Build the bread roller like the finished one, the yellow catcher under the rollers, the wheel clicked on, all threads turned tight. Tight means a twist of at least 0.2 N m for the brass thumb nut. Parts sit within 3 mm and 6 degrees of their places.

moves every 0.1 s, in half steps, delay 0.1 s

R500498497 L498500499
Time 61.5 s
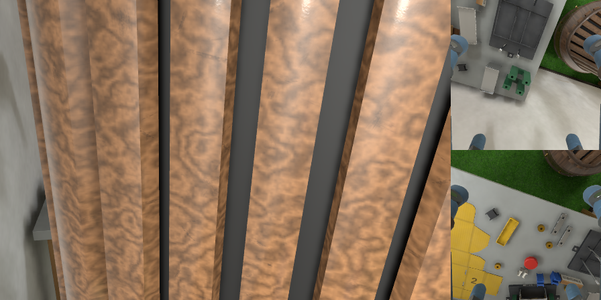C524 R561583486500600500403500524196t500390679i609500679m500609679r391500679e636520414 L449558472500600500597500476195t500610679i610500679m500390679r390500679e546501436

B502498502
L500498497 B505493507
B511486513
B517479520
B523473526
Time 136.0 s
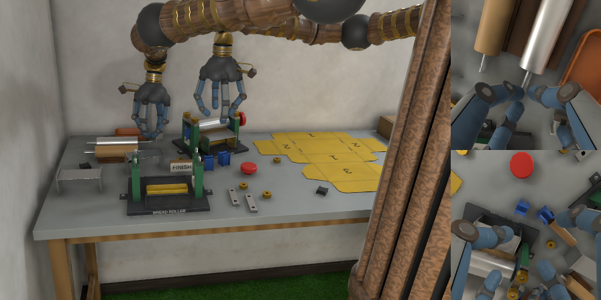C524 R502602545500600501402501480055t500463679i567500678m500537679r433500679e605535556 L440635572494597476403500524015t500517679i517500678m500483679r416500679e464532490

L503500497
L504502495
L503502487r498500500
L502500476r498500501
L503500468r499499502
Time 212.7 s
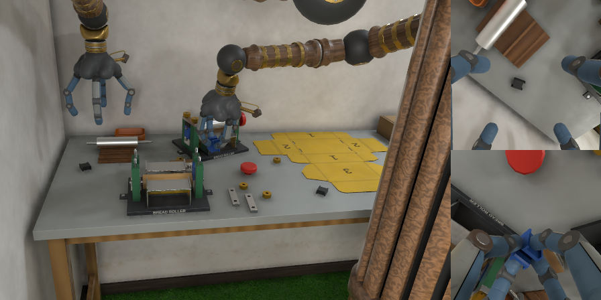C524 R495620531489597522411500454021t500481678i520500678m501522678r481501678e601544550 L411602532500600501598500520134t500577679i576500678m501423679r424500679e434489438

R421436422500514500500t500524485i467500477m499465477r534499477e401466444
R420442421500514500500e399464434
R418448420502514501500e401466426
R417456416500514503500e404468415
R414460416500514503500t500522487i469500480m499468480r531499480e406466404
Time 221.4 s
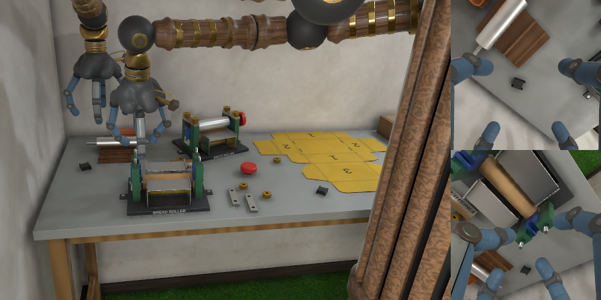C524 R453602486495598519405501469045t500468679i558500679m500532679r441500679e556529505 L411603533501600501598499517115t500567679i566500679m500432679r433500679e434490440

R591482513498458490500i488500500r512500500e547512588 L508526538504530501500t500488500i488500500m500512500r512500500
R605492514497450487500i488500500r512500500e556512590 L508540556507542504500t500488500i488500500m500512500r512500500
R614500516497444487500i488500500r512500500e567520589 L511554571509554505500t500488500i488500500m500513500r512500500
R619502516496442486500i488500500r512500500e572522583 L511558581511562506500t500496499i495500499m500506499r505500499
R619506516496440486500i488500500r513500500e573518575 L511564581509560508500t500488497i484500496m500517495r517500496
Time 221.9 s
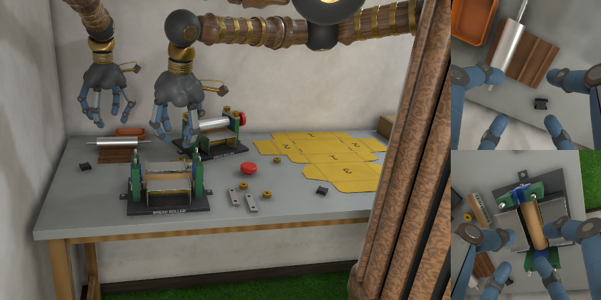C524 R480600490495599515430507429043t500469679i541500679m500531679r459500679e575534531 L413615550500600507597502474081t500550679i550500678m500449679r449500679e437503452

R619512516497440487500t500503498i497500498m500495498r503500498e574512571 L510572570508552509500t500498500i498500500m500503500r503500500
R618520514497442487500t500510495i489500494m500485493r511500494e577516564 L509568549508538506500t500493498i491500498m500510497r509500498
R618528514496442489500t500500501i496500500m500501500r504500500e579516558 L506552528506522505500t500503501i505500502m500495502r495500502
R616534513496442489500t500502500i493500499m500496499r507500499e582514555 L501530511505510504500t500503501i504500502
R616538513496442489500t500508496i485500494m500488494r515500494e583512550 L503510503503504503500r495500502
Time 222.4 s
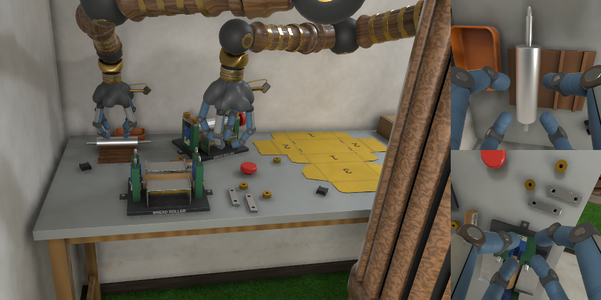C524 R512607495496599511480510403034t500473678i530500677m500526677r470500677e598538550 L414631563499599512584507446072t500546678i546500678m500454678r454500678e442517462

R615540515496444492500t500497501i501500502m500505502r499500502e587510546 Lm500498501
R615540515496444492500e589506543
R615540515496442492500e591500541
R614540516496442492500t500497501e589494537
R614540516495444493500e594490534
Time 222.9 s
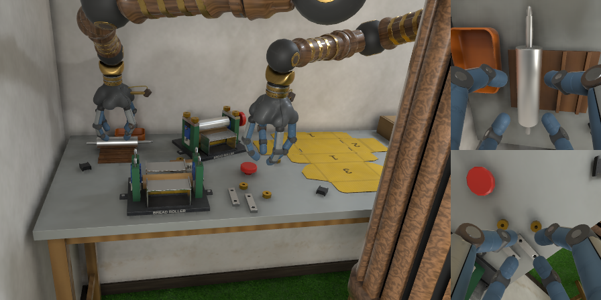C524 R543618499498600506534507406041t500470679i530500679m500530679r470500679e623539562 L414632563498599512584508446076t500548679i548500679m500452679r452500679e442517462

R614540516495444493500e592484529
R615540515497444495500e594478528
R614538516495444496500
R606542512495448496500
R594550512497454497500
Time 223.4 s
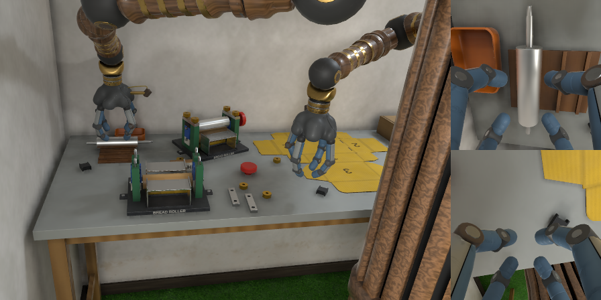C524 R573629503499600502577502436041t500469679i531500679m500530679r470500679e649533569 L414631563498599512584508446076t500548679i548500679m500452679r452500679e442517462

R570550509497464497500
R543542507497478497500
R522528502498490499500
hold
R504500498
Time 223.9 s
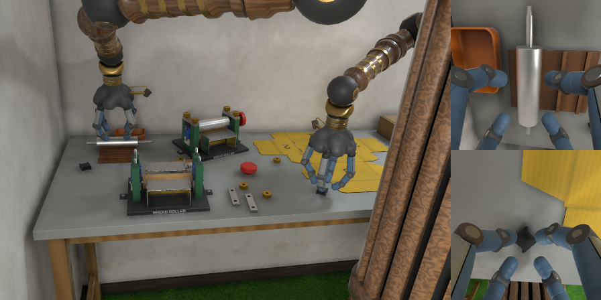C524 R584639505500600500588500452041t500469679i531500679m500530679r470500679e657532570 L414632563498599512584508446076t500548679i548500679m500452679r452500679e442517462

hold
hold
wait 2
R498502499
hold
R500500500
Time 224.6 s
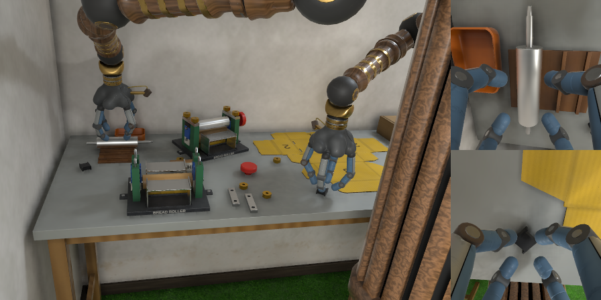C524 R584639505500600500588500452041t500469679i531500679m500530679r470500679e656533570 L414631563498599512584508446076t500548679i548500679m500452679r452500679e442517462

hold
hold
L504502498499500502500
L505508497
L505514497
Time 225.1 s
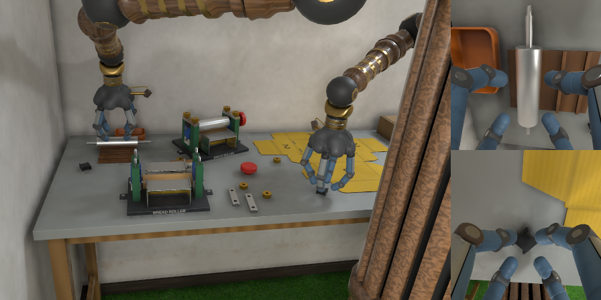C524 R584639505500600500588500452041t500469679i531500679m500530679r470500679e656533570 L414633562498599512584508446076t500548679i548500679m500452679r452500679e442518463

L503518497
L501520498
L503522500
L503520500
L504516498
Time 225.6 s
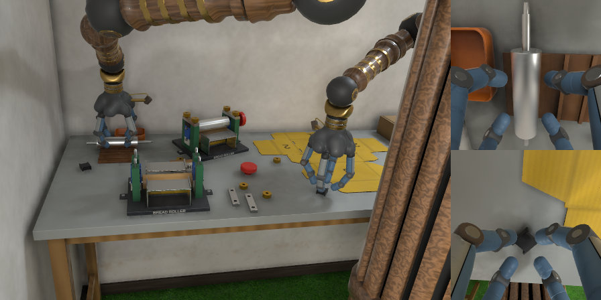C524 R584639505500600500588500452041t500469679i531500679m500530679r470500679e656533570 L414639562498599512583508446076t500548679i548500679m500452679r452500679e444523464

L504508498
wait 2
Lt500498500i497500500m500503500r503500500
Lt500496500i495500500m500505500r505500500
Lt500496500i495500500m500505500r505500500
Lt500496500i495500500m500505500r505500500
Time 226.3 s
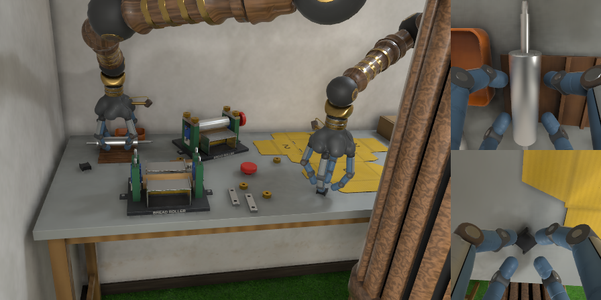C524 R584639505500600500588500452041t500469679i531500679m500530679r470500679e656533570 L414640562498599512583508446070t500545679i544500679m500455679r455500679e444524464

Lt500496500i495500500m500505500r505500500
Lt500496500i495500500m500505500r505500500
Lt500496500i499500500m500501500r505500500
Lt500499500r501500499
Lt500492496i485501494m500515494r514499494
Lt500482492i470501486m500530486r527499487
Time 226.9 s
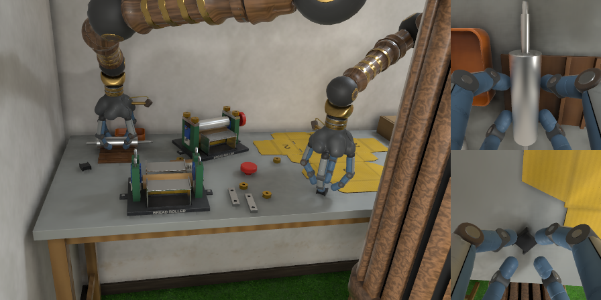C524 R584639505500600500588500452041t500469679i531500679m500530679r470500679e656533570 L414640562498599512584509446061t500539679i541499679m500459679r461501679e444524464

Lt500476488i461501479m499538479r536499481
Lt500477489i466504482m496533483r532497483
Li471508484m491528485r527493485
Lt500478489i472511485m490526487r526490486
L501494498i472512484m489526486
L501490498i472513484r526489486
L501484498i472514485m488526486r526488486e503494513
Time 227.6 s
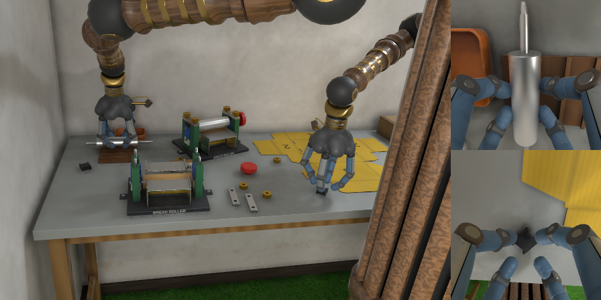C524 R584639505500600500588500452041t500469679i531500679m500530679r470500679e656533570 L414640563498599512583509445047t500536677i532494676m506469675r470506675e444524464

L503480497t500478488i472516484r526487485
L505474497500500500500
L509468489i472518484m487526486r527486485
L520446475
L534428456497500500500t501477488i473520484m486526486r527484485e475442458
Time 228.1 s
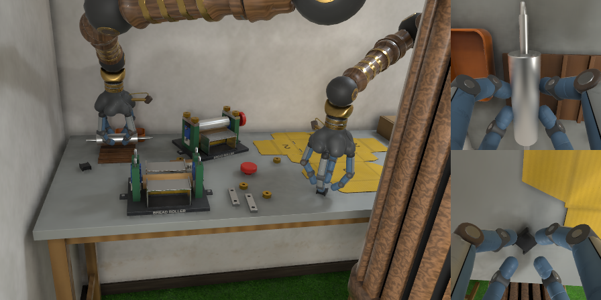C524 R584639505500600500588500452041t500469679i531500679m500530679r470500679e656533570 L416633560497599512583508446047t500535677i532494676m505469676r469506676e441517460

R503498497 L550426433496500499500e472432446
Re502498501 L564438416t501477488i473522484m485526486r527483484e474434434
L568446408494500498500e478438433
L569450407t501477488i473524484m484526486r528482484e485440436
L571452408494500498500e490444440
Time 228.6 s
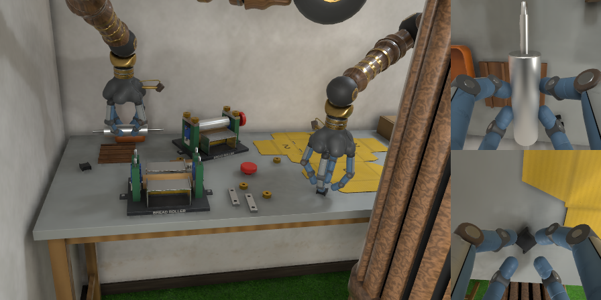C524 R584639505500600500588500452041t500469679i531500679m500530679r470500679e656532570 L430619541497600509583507445047t500535677i532494676m505468676r469505676e434496440

L571452408493500496500t501477488m482526486r528481484e494446441
L569446409e497448443
L570450405495500496500t501477488m481526485r528480483e501446442
L570450405494500498500e505448444
L571454408493500496500t501477488m480527485r528479483e506454448
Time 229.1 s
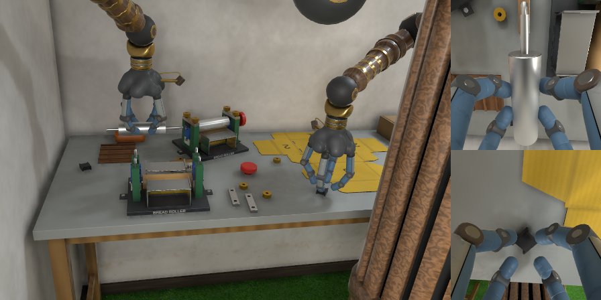C524 R584639505500600500588500452041t500469679i531500679m500530679r470500679e656533570 L450605513498600504584504445047t500535677i532494676m505468676r469505676e434480422

L572468406e510460454
L571488408494500498500t501477488m479527485r528478483e507474460
L558524423494500498500e499510476
L542552446t501477488m478527484r528477483e492538494
L524554471t501477488e490544502
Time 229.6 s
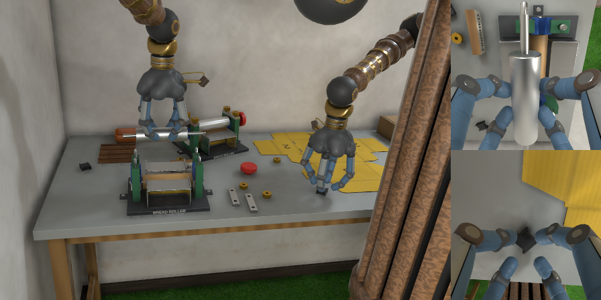C524 R584639505500600500588500452041t500469679i531500679m500530679r470500679e656533570 L465606493499600501584501445048t500535677i532494676m505468676r469505676e435477412

L511538486t501477488m477528484e494532508
L508516494t501477487
L505500497t501477487
Lt501477488m477528483
Lt501477488
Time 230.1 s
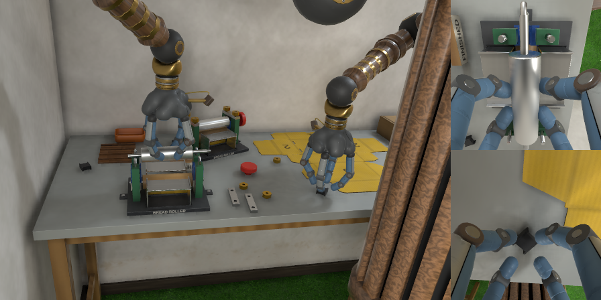C524 R584639505500600500588500452041t500469679i531500679m500530679r470500679e656532570 L468613490500600500584500445048t500535677i532494676m505468676r469505676e434481412

L501496498t501477488
L501506498497502503500t501477488
L503516497498504506500t501477488
L503512500t502477488
L503504500t502477488
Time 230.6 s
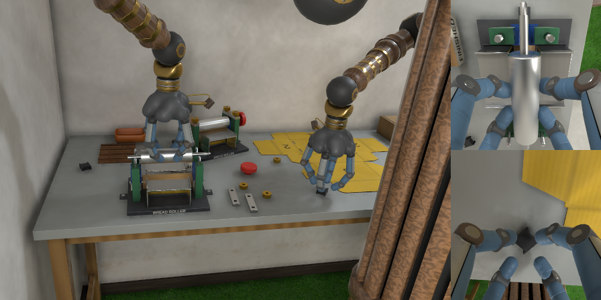C524 R584639505500600500588500452041t500469679i531500679m500530679r470500679e656533570 L467616490498600499583501444048t500535677i532494676m505468676r469505676e433484415

L503500497t502477488
L503500497t502477488
Lt502477488
L503500500t502477488
L503504500t502477488
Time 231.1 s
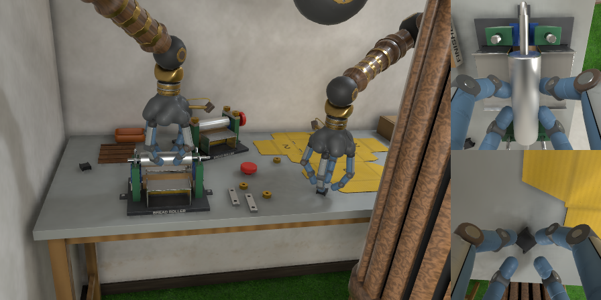C524 R584639505500600500588500452041t500469679i531500679m500530679r470500679e656533570 L467618490498600499583502444048t500535677i532494676m505468676r469505676e433485415

L504506498t502477488
L504504498t502477488
Lt502477488
Lt502477488
Lt502477488
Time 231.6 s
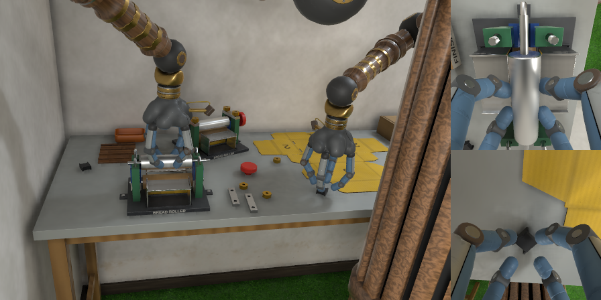C524 R584639505500600500588500452041t500469679i531500679m500530679r470500679e656533570 L467620490498600499583502444048t500535677i532494676m505468676r469505676e433487415

R503500500 Lt502477488
R502506501500498500500 L503504500t502477488
R502512501 L504514501500500503500t502477488
R502514501 L504516501t502477488e497514513
R503514500 L503510500t502477488e500510516
R503514500 L501504498t502477488e499506504
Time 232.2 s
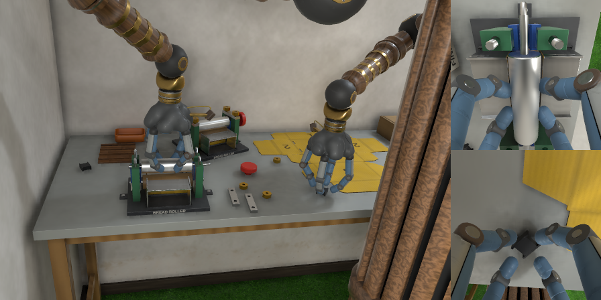C524 R583642505500600500588500453041t500469679i531500679m500530679r470500679e656534569 L467623490496600499583502444048t500535677i532494676m505468676r469505676e432489417

R501512498 Lt502477488e500506503
Lt502477487
Lt502477487
Lt502477487
Lt502477487
Rt500503500i497500500m500497500r503500500 L504498498t502482491i477516488m485524487r523485487
Rt500505500i495500500m500495500r505500500 Lt501494497i492504497m496508497r508496497
Rt500505500i495500500m500495500r506500500 Lt500501500i501500500m500499500r499500500
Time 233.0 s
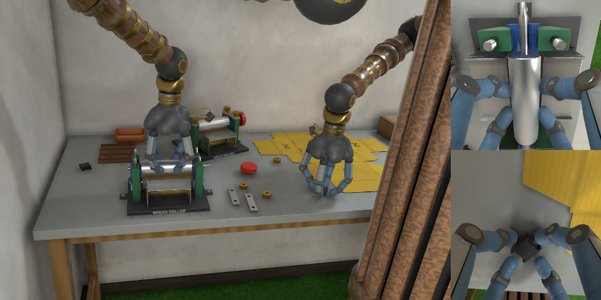C524 R583644505500600500588500453037t500472679i529500679m500528679r472500679e656535569 L467624490497600499583502444048t500535677i532493676m505468677r469505676e432490417

Rt500505500i494500500m500495500r506500500 Lt500501500i501501500
R503500500t500505500i494500500m500495500r506500500 Lt500502500i502502500m499498500r498499500
Rt500505500i494500500m500495500r506500500 Lt500502500i502502500m498498500r498499500
Rt500505500i494500500m500495500r506500500 L503494500t500506500i508503500m497492500r492498500
Rt500500499i494500499m500499499r506500499 L503480500t500509501i511505501m496489501r487495501
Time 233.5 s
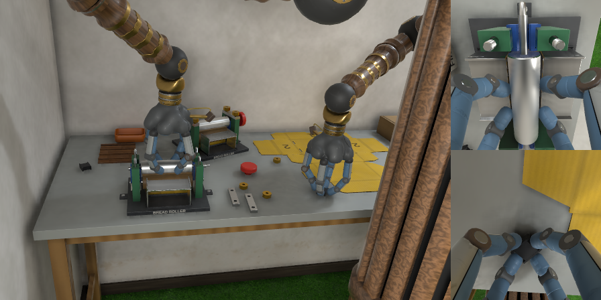C524 R583644505500600500588500453025t500478680i521500680m500523680r479500680e656535569 L468623490496600499583502444057t500540677i536494676m505463677r465505676e432490417

Rt500506497i491500495m500490495r509500495 L501466498t500508502i510506502m496491502r489495502
Rt500512493i483500489m500482489r518500489 L501460498t500503502e504464498
Rt500517491i476500485m500475486r524500485 L503462500i502502501
Ri477500486 L503476500
Rm500477487
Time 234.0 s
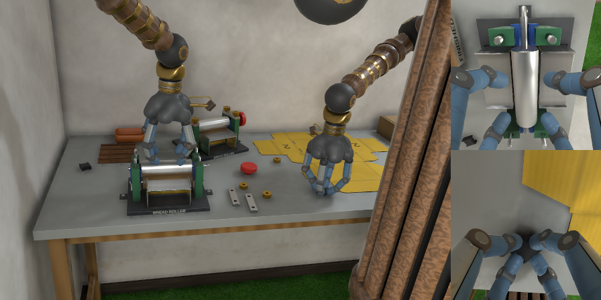C524 R583644505500600500588500453022t500480678i520500679m500521678r481500679e656535569 L468615490496600499583503444072t500546679i546499678m501455679r454500678e433482415

L501498498
hold
R501496498 L501494498t500497500i498501501m499503500r502500501
R498482499 L496482502500498500500t500491500i493501501m499508500r507500501
R490464497502496501500 L486466507500492500500t500487500i489500500m500512500r511500500
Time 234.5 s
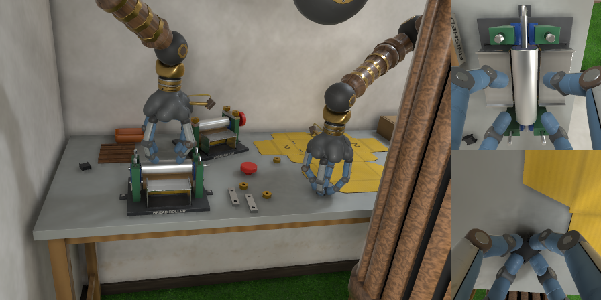C524 R583641505500600500588500453022t500480678i520500679m500521678r481500679e656534569 L466613491497600499583502445061t500540679i542500679m500459679r458500679e434481415

R468446495500492500500 L465454518501480498500t500488500i487500500m500512500r513500500
R442436491500488500500 L440450528501470498500t500496498i493500498m500506498r507500498e506470492
R416442488500482500500 L419462539501460498500t500498500i498500500m500502500r502500500e503484503
R396452487500478500500 L405480546501452498500t500499500i498500500m500501500r502500500e498508512
R388458485500476500500 L402508546501450498500t500492498i490500497m500510497r510500497e492534522
